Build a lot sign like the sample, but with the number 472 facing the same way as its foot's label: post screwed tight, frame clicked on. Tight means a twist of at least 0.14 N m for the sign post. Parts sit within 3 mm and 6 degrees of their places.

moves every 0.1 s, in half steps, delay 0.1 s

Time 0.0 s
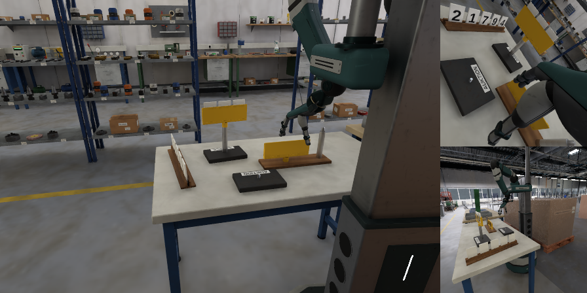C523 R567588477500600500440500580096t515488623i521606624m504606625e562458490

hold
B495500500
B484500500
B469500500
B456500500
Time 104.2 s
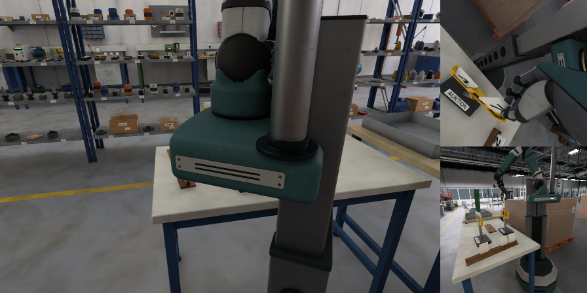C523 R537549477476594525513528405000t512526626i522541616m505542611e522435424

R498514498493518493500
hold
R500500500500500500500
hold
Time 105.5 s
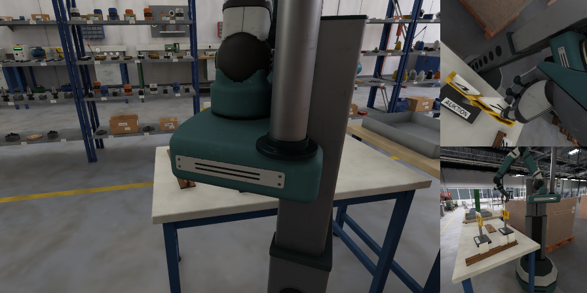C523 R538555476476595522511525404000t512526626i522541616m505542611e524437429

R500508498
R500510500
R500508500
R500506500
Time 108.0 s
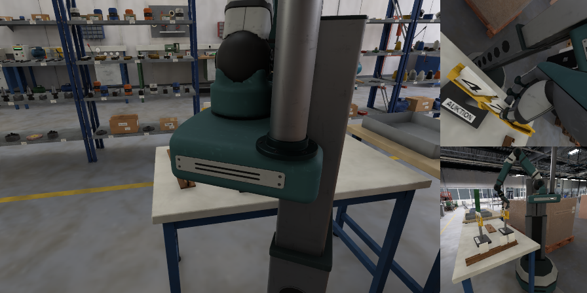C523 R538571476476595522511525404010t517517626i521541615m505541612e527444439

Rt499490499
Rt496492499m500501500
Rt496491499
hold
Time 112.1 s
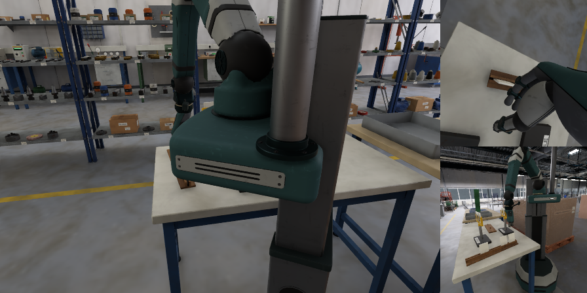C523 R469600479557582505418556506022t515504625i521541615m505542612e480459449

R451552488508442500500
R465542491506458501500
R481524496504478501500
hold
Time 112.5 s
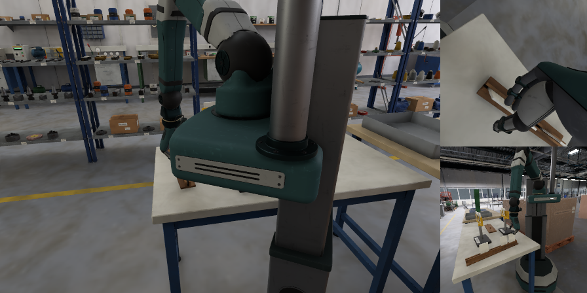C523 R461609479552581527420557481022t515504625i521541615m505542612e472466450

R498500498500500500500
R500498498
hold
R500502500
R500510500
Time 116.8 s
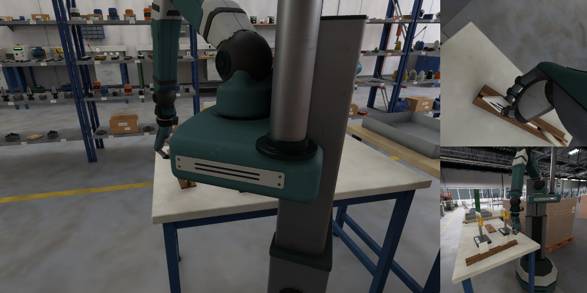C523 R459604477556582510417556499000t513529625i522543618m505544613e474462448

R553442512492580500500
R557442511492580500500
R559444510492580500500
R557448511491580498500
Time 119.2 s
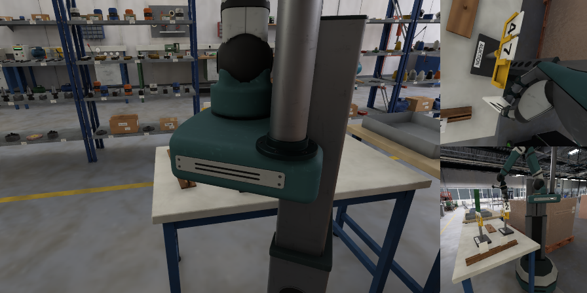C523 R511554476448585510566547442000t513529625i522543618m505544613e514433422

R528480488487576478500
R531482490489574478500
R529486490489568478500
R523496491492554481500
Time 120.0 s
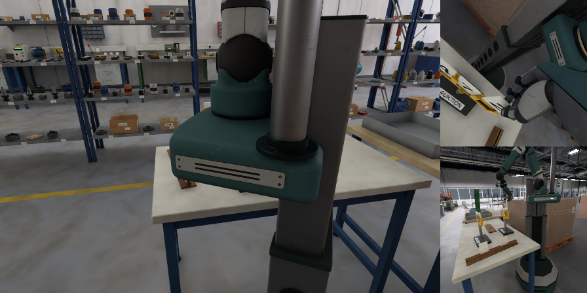C523 R521551474484595526515529405000t513529625i522543618m505544613e515433421

R498506498498500500500
R498512498
R498514500
R498514500500500500500
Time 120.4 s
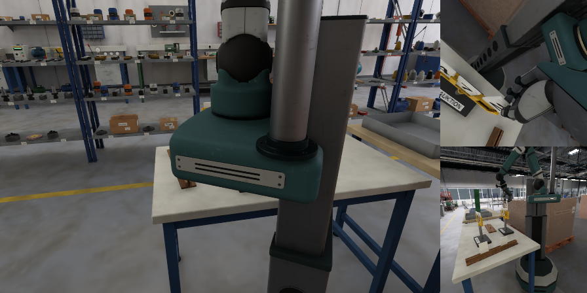C523 R521553474484595525515528405000t513529625i522543618m505544613e515434423

R500512498
R499510496500502500500
R500510498
R500510500
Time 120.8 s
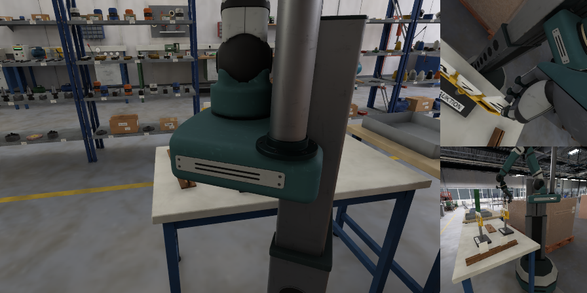C523 R521555473485596525515528405000t513529625i522543618m505544613e515434425

R500508500
R500506500
R500506500
R500506500
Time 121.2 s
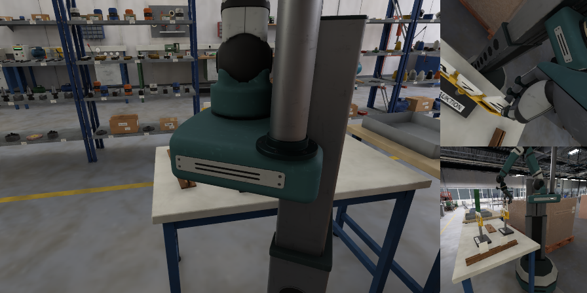C523 R521558473485596525515528405000t513529625i522543618m505544613e515435426

hold
hold
hold
R502510500
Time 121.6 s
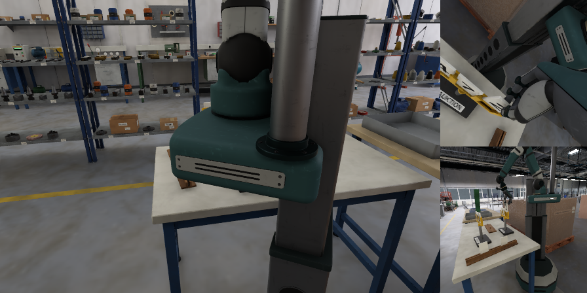C523 R521558473485596525515528405000t513529625i522543618m505544613e515435426

R502522500
R500532500
R500538500
R500540500
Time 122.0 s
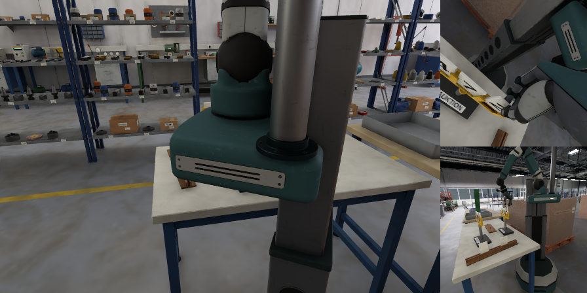C523 R521565473484596525515527405000t513529625i522543618m505544613e516437431

R500536502
R500528500
R500518498
R500508500
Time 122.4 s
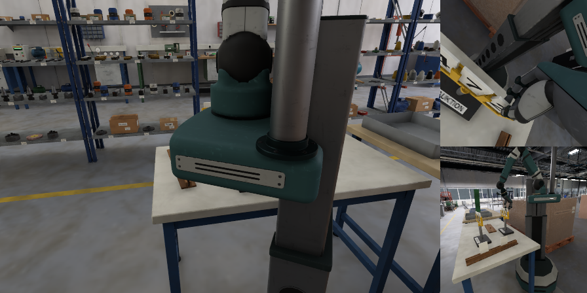C523 R521571473484595525515528405000t513529625i522543618m505544613e516440436

R500502500
hold
hold
Rt503489500i499498498
R500500500t505487501m500495497
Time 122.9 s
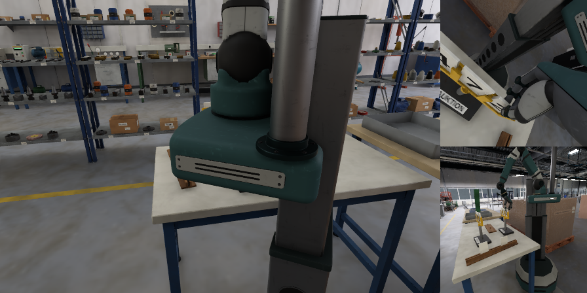C523 R521571473484595525515528405002t515525625i521543617m505542612e516440436

Rt505487501m500495497
Rt502487500i499498498m500496497
Rt498488500m500497498
Rt496488499i500499499m500498498
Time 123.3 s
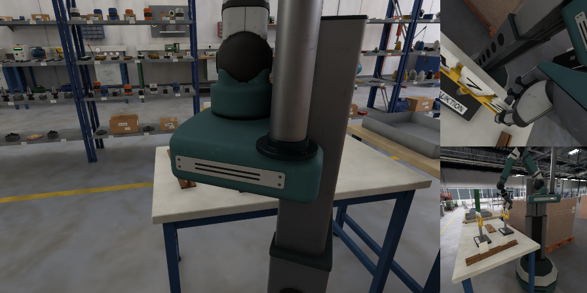C523 R521571473484595525515528405014t518511626i521541616m505540611e517440436

Rt496493499m500499499
Ri500501501m500500499
Ri500501501m500501500
Ri500501501m500502501
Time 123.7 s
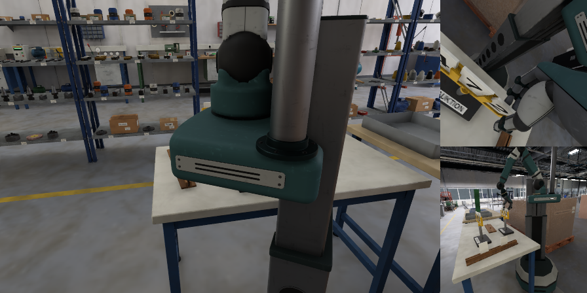C523 R521571473484595525515528405022t514504625i521542617m505542612e516440436

hold
Rm500501502
Ri499499499m500500501
R500490498i499498498m500499500
R501478496i499497497
R501462494i500496497
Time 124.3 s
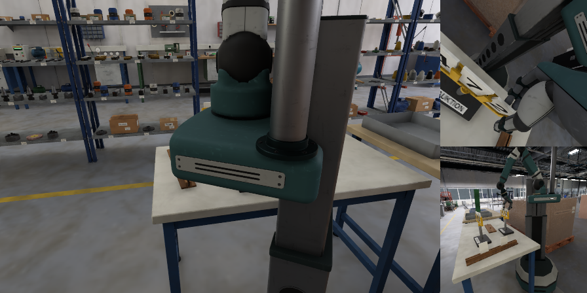C523 R521570473484595525515528405022t514505625i520541616m505542613e516439434

R501448496i500499499
R502444498t501500500i500501501
R500450498i500502502
R500466500i500502502
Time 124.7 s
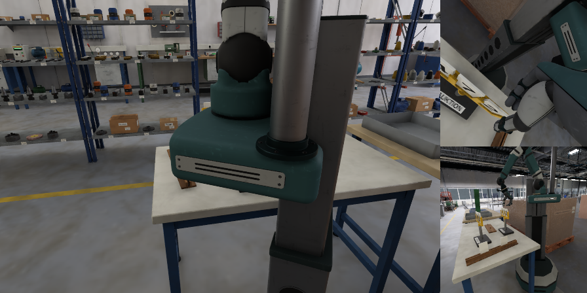C523 R521559472484595526515528405021t514505625i520540614m505541612e516434425

hold
hold
hold
hold
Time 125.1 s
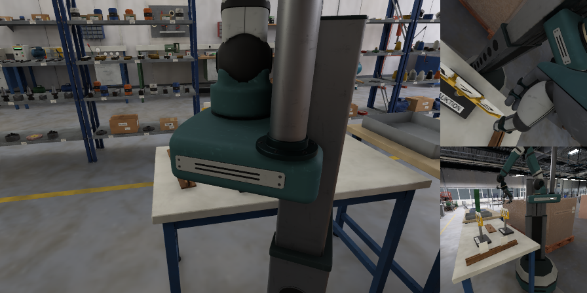C523 R521556472484595525515528405022t515505625i520541616m505541612e515434424

R489488498502496500500t500513500i501526509m499525512
R475476497504488501500t500501500i501543510m499546513
R460468496509478502500t500493499i501544508m499543511
R448466494511470504500i501532501m500527503
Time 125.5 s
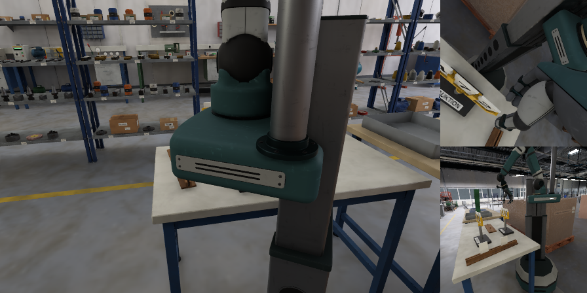C523 R518553472482595527520530407046t515510625i521571626m504572625e513432419

R438468494513464505500t500492500m500515500
R433474493513460505500
R431478494514458507500
R434482495514458507500
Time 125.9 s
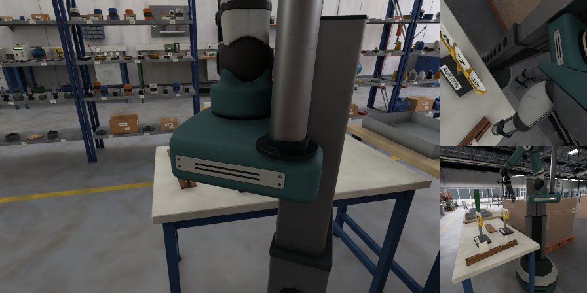C523 R500545471469590530547542422079t515500625i521594625m504594626e509429408

R440488496514462507500
R446492497511466506500
R457494499509472504500
R467496501507478505500
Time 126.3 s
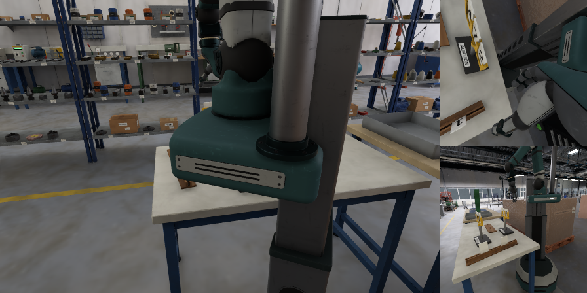C523 R487543470459587528562549439079t515500625i521594625m504594626e508428403

R484498499505486503500
hold
hold
hold
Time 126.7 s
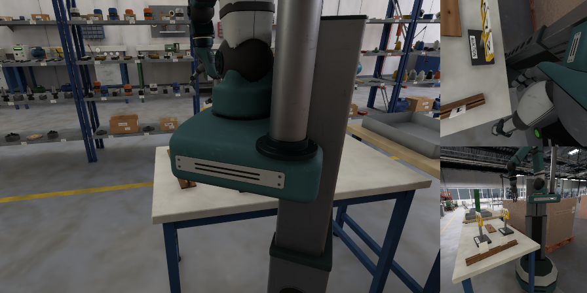C523 R484543469455585527566552445079t515500625i521594625m504594626e508428402

hold
R502500502
hold
hold
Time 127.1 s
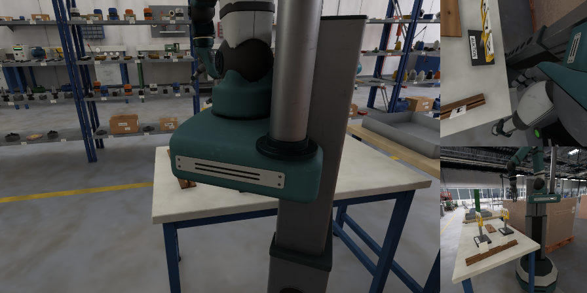C523 R484543470455585527566552445079t515500625i521594625m504594626e508428402

hold
hold
hold
hold
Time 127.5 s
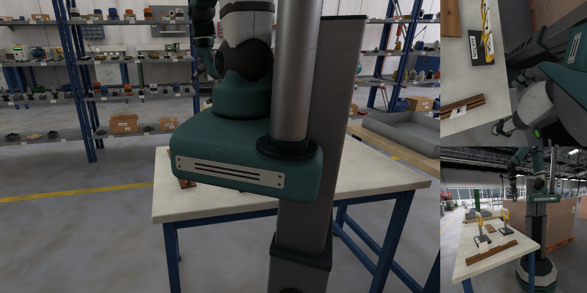C523 R484543470455585527566552445079t515500625i521594625m504594626e508428402

hold
hold
hold
hold
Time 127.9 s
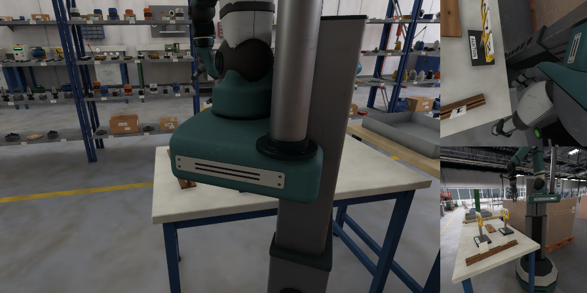C523 R484543470455585527566552445079t515500625i521594625m504594626e508428402

done
